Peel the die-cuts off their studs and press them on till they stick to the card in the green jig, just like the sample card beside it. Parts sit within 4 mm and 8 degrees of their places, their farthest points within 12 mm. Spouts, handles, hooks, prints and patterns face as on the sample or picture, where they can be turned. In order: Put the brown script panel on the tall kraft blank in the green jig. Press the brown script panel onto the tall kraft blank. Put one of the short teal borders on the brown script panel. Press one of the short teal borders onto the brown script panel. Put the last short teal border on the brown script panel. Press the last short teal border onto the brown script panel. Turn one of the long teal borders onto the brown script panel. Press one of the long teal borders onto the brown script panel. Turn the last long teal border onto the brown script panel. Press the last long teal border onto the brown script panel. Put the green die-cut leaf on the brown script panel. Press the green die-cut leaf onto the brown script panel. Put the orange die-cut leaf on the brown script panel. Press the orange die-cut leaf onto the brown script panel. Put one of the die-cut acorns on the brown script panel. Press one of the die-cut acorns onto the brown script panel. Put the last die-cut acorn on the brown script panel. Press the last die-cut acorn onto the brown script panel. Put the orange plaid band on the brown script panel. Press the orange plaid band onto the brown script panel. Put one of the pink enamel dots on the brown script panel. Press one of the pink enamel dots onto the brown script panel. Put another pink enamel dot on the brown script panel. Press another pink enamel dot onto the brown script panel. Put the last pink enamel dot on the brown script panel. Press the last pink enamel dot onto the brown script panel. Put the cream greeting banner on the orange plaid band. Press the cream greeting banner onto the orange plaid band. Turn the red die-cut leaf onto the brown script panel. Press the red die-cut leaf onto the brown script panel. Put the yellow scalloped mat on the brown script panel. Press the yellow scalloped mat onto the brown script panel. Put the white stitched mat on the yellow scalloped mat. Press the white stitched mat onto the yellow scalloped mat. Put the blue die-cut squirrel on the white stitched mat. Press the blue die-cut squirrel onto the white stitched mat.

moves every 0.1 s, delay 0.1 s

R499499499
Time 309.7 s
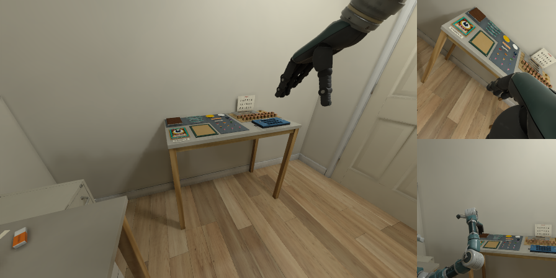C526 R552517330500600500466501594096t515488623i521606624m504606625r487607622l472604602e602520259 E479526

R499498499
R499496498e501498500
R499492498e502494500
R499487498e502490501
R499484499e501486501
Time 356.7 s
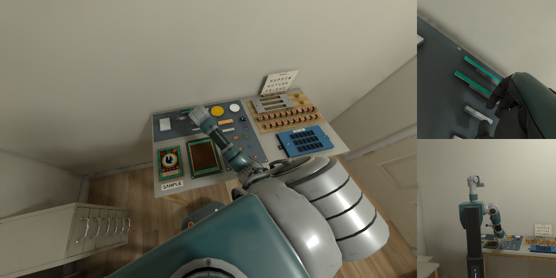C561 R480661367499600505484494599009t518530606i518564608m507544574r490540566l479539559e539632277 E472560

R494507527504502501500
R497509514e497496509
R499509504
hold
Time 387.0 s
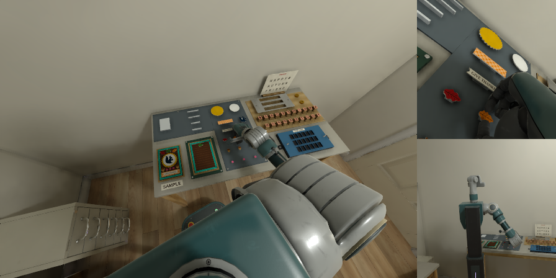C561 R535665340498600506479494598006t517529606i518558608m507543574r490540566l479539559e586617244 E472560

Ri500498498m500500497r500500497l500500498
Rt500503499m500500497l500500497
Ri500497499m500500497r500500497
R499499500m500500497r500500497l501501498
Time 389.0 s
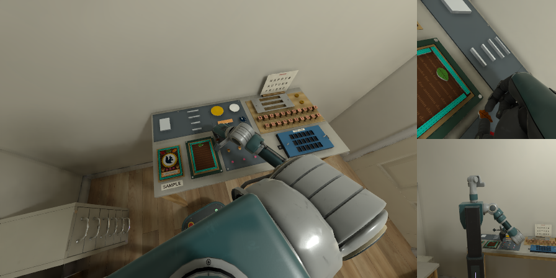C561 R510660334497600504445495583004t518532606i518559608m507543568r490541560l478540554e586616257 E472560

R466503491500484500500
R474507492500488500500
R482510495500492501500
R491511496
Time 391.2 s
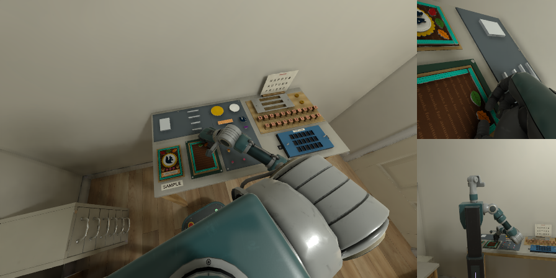C561 R495665330496600503426495567007t518530606i518561609m507543568r490541560l478540554e582618265 E472560

R510499491493500492500r500499503l501499503
R507501492494500494500
R504505496497500496500
R502508498r500501501l500500501
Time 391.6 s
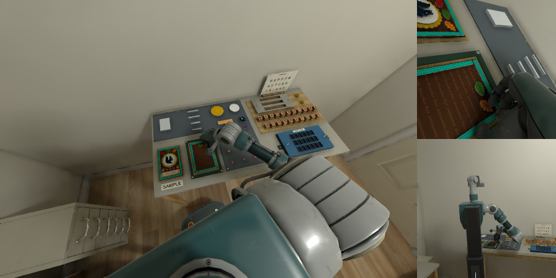C561 R499665327505600494426508567015t517525606i517568608m507543573r490539564l479539559e583617268 E472560

R500507499r500501501
hold
Ri500501502
hold
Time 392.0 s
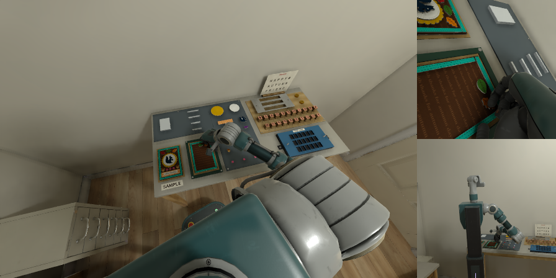C561 R499666327506600494426508567015t517525606i517567606m507543574r490540565l479539560e582617268 E472560

Ri499502503
R500501498
R500495498i499502504
R506491498500502500500i499502503
R514487498501507501500
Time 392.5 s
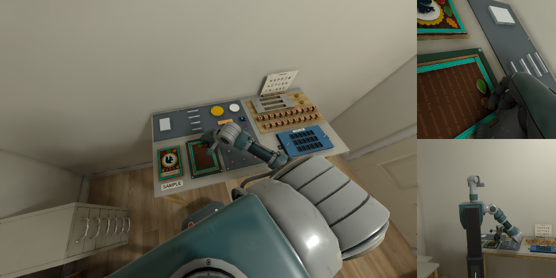C561 R499665327506600494426509567016t517525606i517569609m507543574r490540566l479539560e583617268 E472560

R525488497501513501500i500500499
R532492496502517502500
R536497496503518502500i501499498
R538500496503519502500i500499499
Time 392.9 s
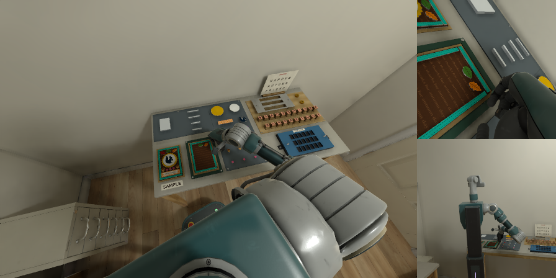C561 R508661326504600495437506577016t517525606i517569609m507543574r490540566l479539560e588614262 E472560

R538500497503519501500
R538500496503519501500
R536500496504519501500
R535501496504519501500
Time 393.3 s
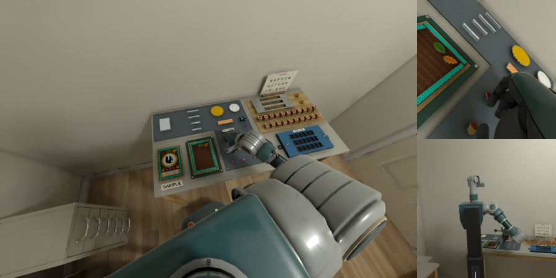C561 R525661325499600499462501592015t517525606i517568608m507543574r490540566l479539560e592611246 E472560

R532502497503517500500
R527505498502514500500
R518508498502509500500
R509511499501505500500
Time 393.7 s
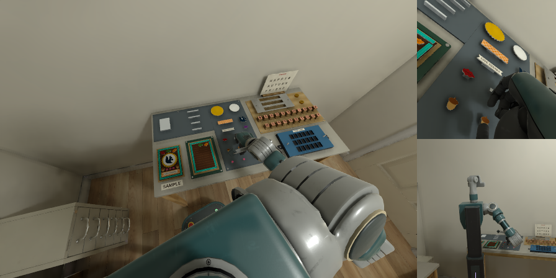C561 R537662324498600503483497599015t517525606i517568608m507543574r490540566l479539560e591610233 E472560

R502509499
R499505500
hold
hold
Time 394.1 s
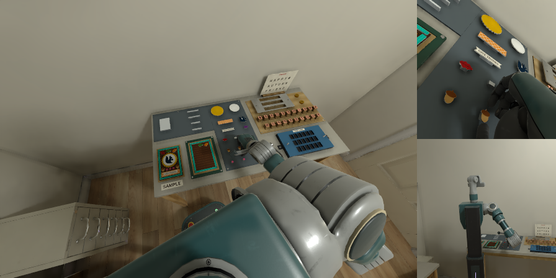C561 R539665324499600504486496599015t517525606i517568608m507543574r490540566l479539560e589611230 E472560

hold
hold
R499500500
R499500501
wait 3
Rt500505500i500495500
hold
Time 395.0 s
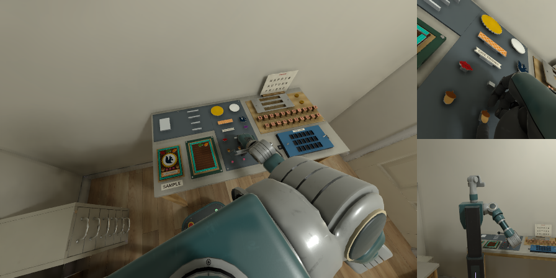C561 R539665325499600504486496599015t517525606i517568608m507543574r490540566l479539560e589611230 E472560

Ri500495500
Rt500502500i501495500
Rt500497500i501495500
Ri501495500
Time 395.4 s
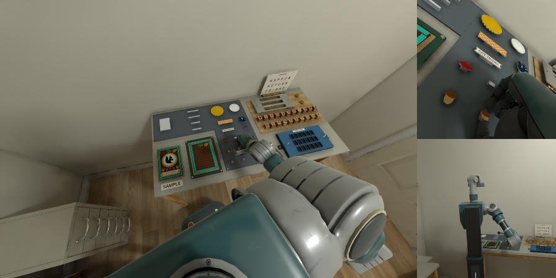C561 R539665325499600504486496599008t517530607i518563608m507543574r490540566l479539560e589611230 E472560

Rt500499500i500499500
Rt500503499i500498498m500500499r500500499l500500499
Ri500498498m500500497r500500497l500500497
Rt500503499i500497499l501500497
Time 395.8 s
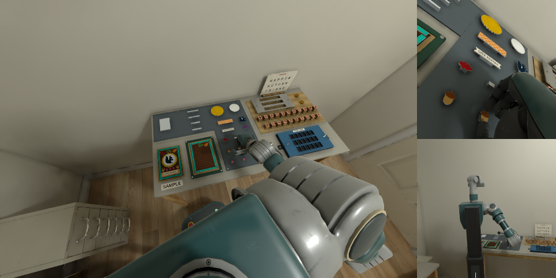C561 R539665325499600504486496599008t517529606i518560608m507543573r490540565l479539560e589611230 E472560

Rm500500497r500500497
R499500500m500500497r499501498l501501498
R499499500r499501498
R499498500m500501498l500501498
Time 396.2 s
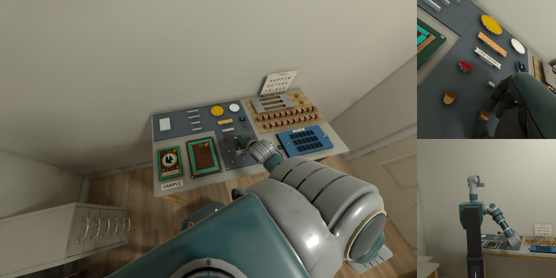C561 R539665325499600504486496599007t517530607i518560608m507543570r491540562l479539557e589611230 E472560

R499494500501500499500
R499491500
R499491499
hold
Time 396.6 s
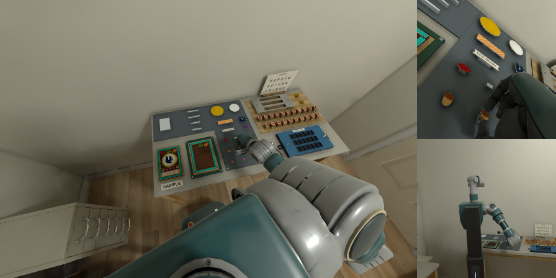C561 R539663325499600504486496599007t517530607i518560609m507544568r490541561l479540555e589611230 E472560

hold
hold
R487497495
R474495490
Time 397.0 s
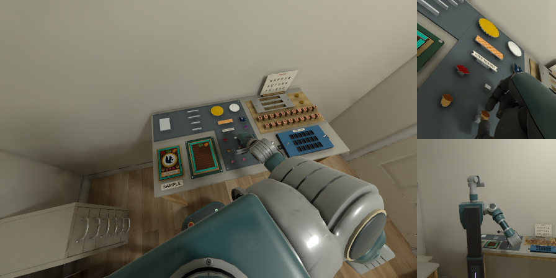C561 R539662324499600504486496599007t517530607i518560609m507544568r490541561l479540555e589611230 E472560

R460495484
R453498480500499500500
R448499478
R449500478
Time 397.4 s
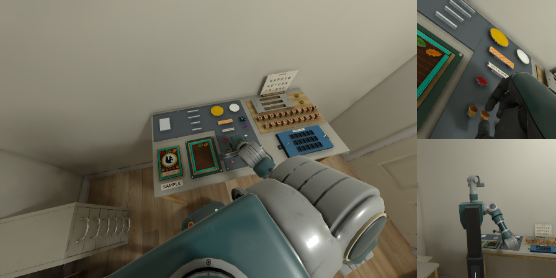C561 R525660319499600504485495599007t517530607i518560609m507544568r490541561l479540555e581618228 E472560

R452502480499499501500
R458505483e472514495
R469509487e480509496
R480512492
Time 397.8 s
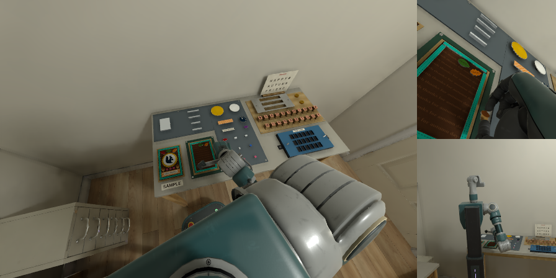C561 R509661312499600504484496599007t517530607i518560609m507544568r490541561l479540555e567625225 E472560

R490512496
R496509498
R500505499
hold
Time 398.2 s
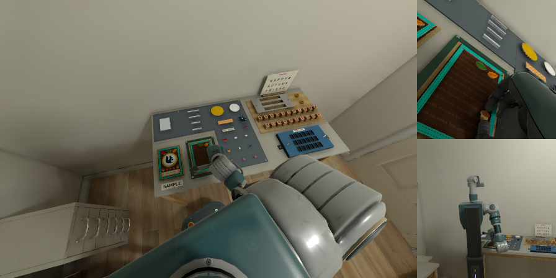C561 R501665310498600503484496599007t517530607i518560609m507544568r490541561l479540555e563626224 E472560

hold
hold
R499499500500500499500t500501500i501498499
Rt499500500i500499500
Rt500499500i500501500
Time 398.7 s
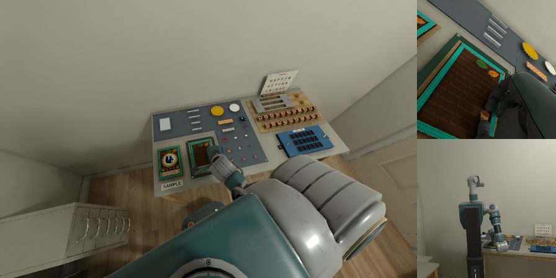C561 R502666309499600503484496599007t517530607i518560609m507544568r490541561l479540555e563626223 E472560

R499499499t500498500i499502500
R499497499t500497500i499503500
R499496498t500494501i499508500m500500503r500500502l500500502
R501496493496500499500t500497499i499506499m500499505r500499503l500499503
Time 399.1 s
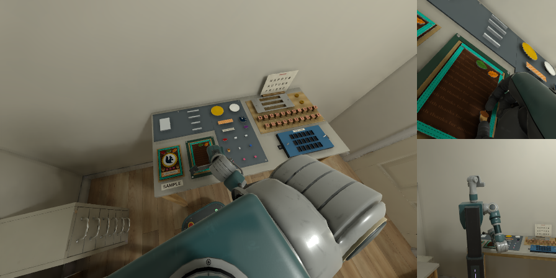C561 R502665309499600503484496599010t517528607i518562609m507544568r490541561l479540555e563626224 E472560

R502497487491500498500t500499499m500499505l500498503
R502499487490500498500i500501499r500499503l500499503
R501502490493500499500m499500502r500500502
R500506494496500499500r500500502
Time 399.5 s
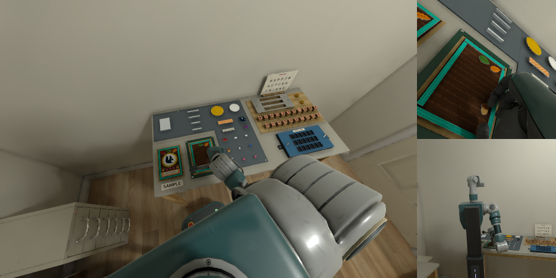C561 R502664305501600494484506599015t517526606i517568608m507543573r490540564l478539558e562627224 E472560

R500508497
R500507499
hold
hold
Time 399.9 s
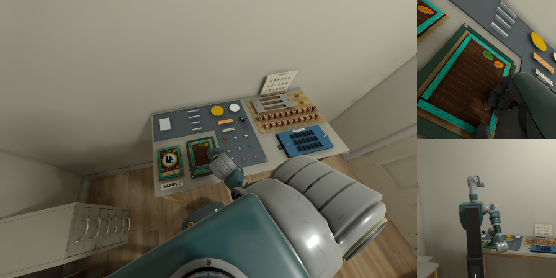C561 R503666304501600492484508598015t517526606i517567606m506543574r490540566l478539559e562627224 E472560

R499499498i500501502
R501493499i499502503
R508488506501500500500
R517487515503500501500i500500501
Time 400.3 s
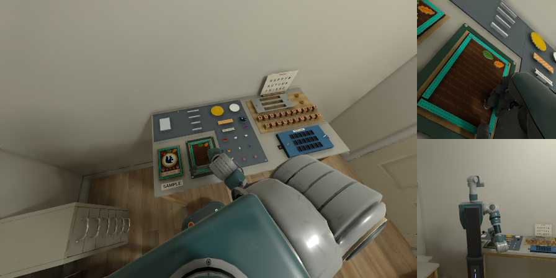C561 R503665304501600491484509598015t517526606i517568608m506543574r490540566l478539559e562627224 E472560

R527491522505501501500i500499499
R532496527506501501500
R534499527506501501500e528487509
R531501525505501501500
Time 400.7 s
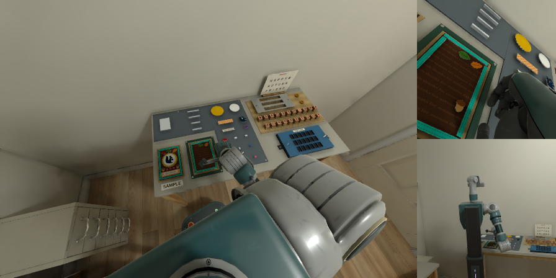C561 R511661310500600496485504599015t517526606i517569608m506543574r490540566l478539559e569624227 E472560

R525504520504501501500
R518507515504501500500
R511509508
R504509503
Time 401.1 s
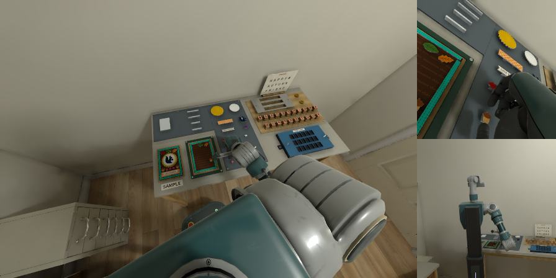C561 R522662320499600502486498599015t517526606i517568608m506543574r490540566l478539559e577621229 E472560

R500506500
hold
hold
Rt500503500i500497500
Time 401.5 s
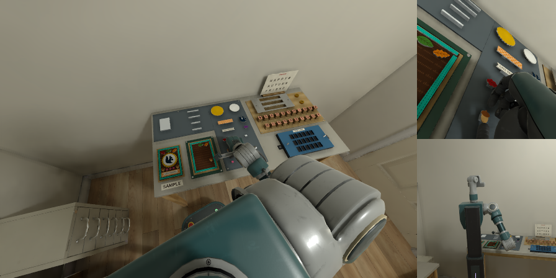C561 R524665321499600504486496599015t517526606i517568608m506543574r490540566l478539559e577620228 E472560

Rt501505500i501495500
Ri501495500
Rt500503500i501495500
Rt499498500i500495500
Rt499497500i500495500
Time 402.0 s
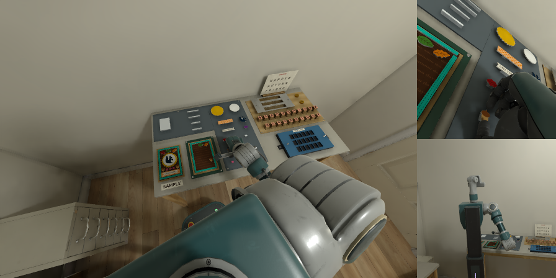C561 R524665321499600504486496599009t518529606i518564608m506543574r490540566l478539559e577620228 E472560

Ri501495500
Rt500498500i500497500
Rt500502499i500498498
R499501499t501503499i500498498m500500497r500501498l501501498
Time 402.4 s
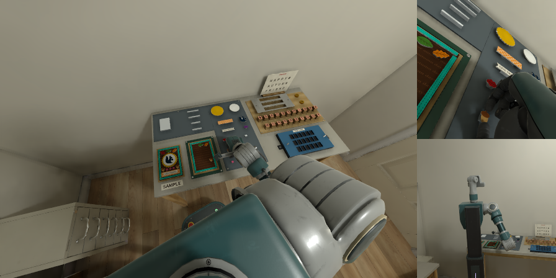C561 R524665321499600504486496599009t517527606i518559609m506543574r490540566l478539559e577620228 E472560

Rt501504499i501497498r500500497
Rm501500497r500500497l501500497
Rm500500497r500500497l500500498
R499498500t500501499l500500498
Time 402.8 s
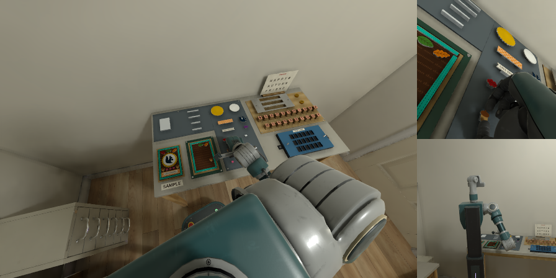C561 R524665321499600504486496599007t518530606i518560608m506543571r490540563l479540557e577620228 E472560

R499496500m500500498r500501498l500501498
R499492500
R499491500
R499493500
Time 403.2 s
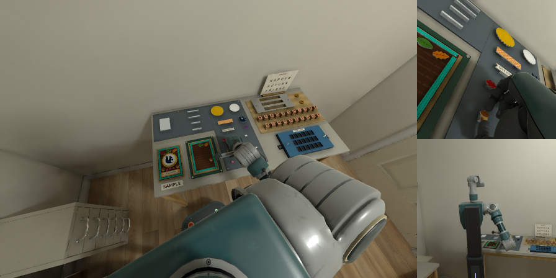C561 R524664321499600504486496599007t518530606i519560608m506543568r490541561l478540555e577620229 E472560

hold
hold
hold
R487497494
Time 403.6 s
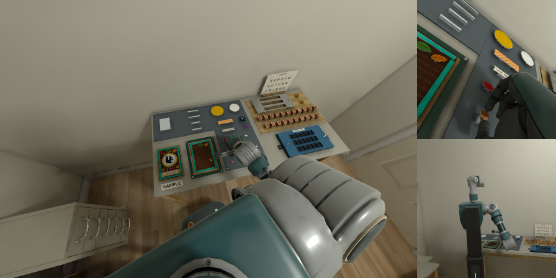C561 R524662321499600504486496599007t518529606i519560608m506543568r490541560l478540555e577620229 E472560

R473495489
R458495483
R451498480500501500500
R446499478e467515498
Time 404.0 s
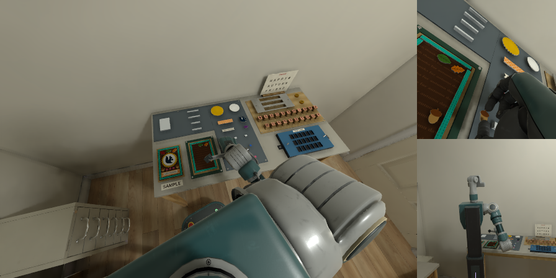C561 R515661318499600504486496599007t518529606i519560608m506543568r490541560l478540555e571624228 E472560

R446500478e480512512
R450502479e489510521
R457505482e489509522
R467509486500501500500e489507514
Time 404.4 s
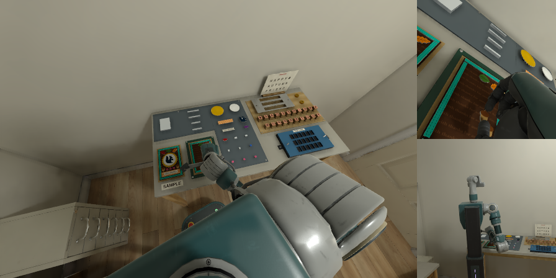C561 R493661309499600504488496599007t518529606i519560608m506543568r490541560l478540555e561629231 E472560

R478512490e493504510
R488511494e499501506
R496509498
hold
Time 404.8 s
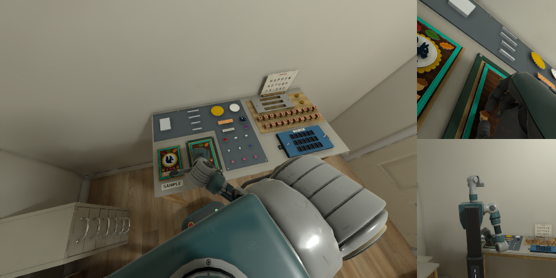C561 R485665306499600504489496599007t518529606i519560608m506543568r490541560l478540555e558632235 E472560

R500502499
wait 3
Ri500497499m500501499
Rt500501500i500499500m500500499
R499499499t500499500i500501500m500499500
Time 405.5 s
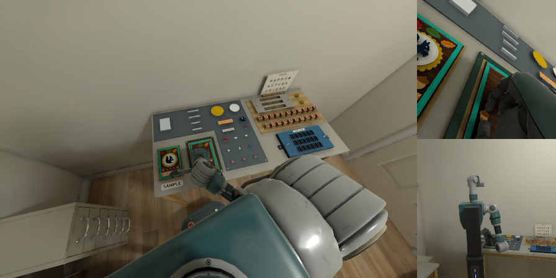C561 R485666306499600504489496599007t518529606i518560608m506543568r490541560l478540555e558631235 E472560

Rt500498500i500502500m500499501
R499497499t500497500
R500496499499500500500t499493501i499509500m500500503r500500502l500500502
R500495492495500500500i499509500m500501504l500499503
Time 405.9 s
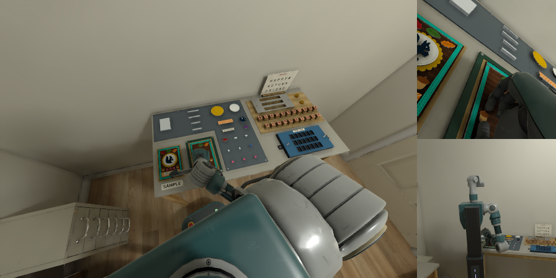C561 R485666306499600504489496599009t518528606i518561608m506543568r490541560l478540555e558631235 E472560

R501497485491500499500t499497500i499508499m500501504r500501503l501498503
R501500484491500499500m500501503r500500502l501499503
R501502488493500499500m500500502r500500502l500500502
R501506493496500499500r500500502
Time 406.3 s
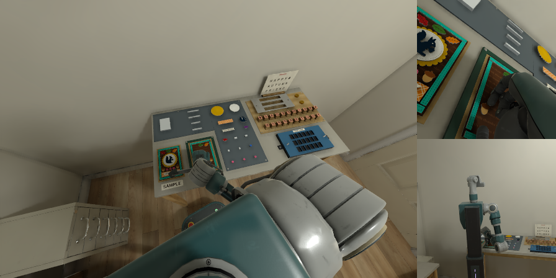C561 R485665302500600496488504599019t517522607i517570608m506544572r490541563l479539558e557632234 E472560

R500508497m500500501r500500502l500500501
R500507499r500499501
Rr500499501
Ri499501502
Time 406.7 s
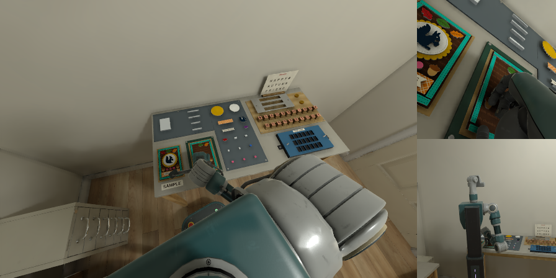C561 R485666300500600492488508599019t517523607i517570606m506544574r490541566l479539560e557632234 E472560

hold
Ri499501503
hold
R500501499i499501503
R500496499
R503491505i499501503
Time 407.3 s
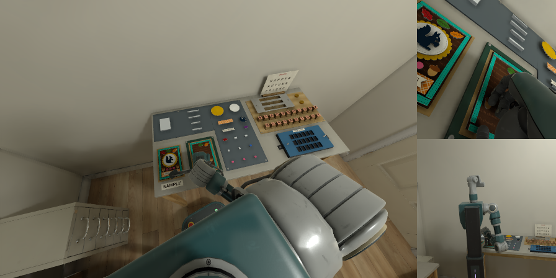C561 R485666300500600492488508599019t517523607i517570608m506544574r490540566l479539560e557631234 E472560

R509488517500499500500
R516489530502499500500i500500499
R522493540502499500500
R525497546503498500500i500500498e519496530
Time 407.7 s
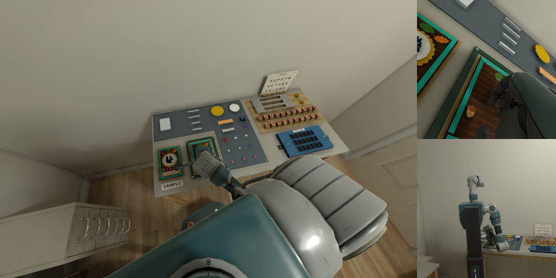C561 R490662307500600493487507599019t517523607i517571609m506544574r490540566l479539560e558632238 E472560

R526499548503498500500i500500499e521494531
R525499547503498501500e520492529
R525499546503498501500e518492527
R526500546503498500500e517491526
